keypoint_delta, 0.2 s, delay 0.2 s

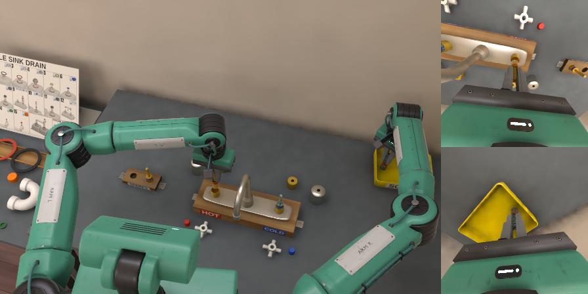R 499 1202 882, 0 100 0, -72 0 69, 8. L -49 1114 765, 0 100 0, -96 0 30, 8. Base. Camera 1260, -2 79 62, 100 3 0

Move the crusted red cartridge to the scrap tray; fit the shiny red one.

R499507500495500505505500495 L500506499508501498493501502 B500500500
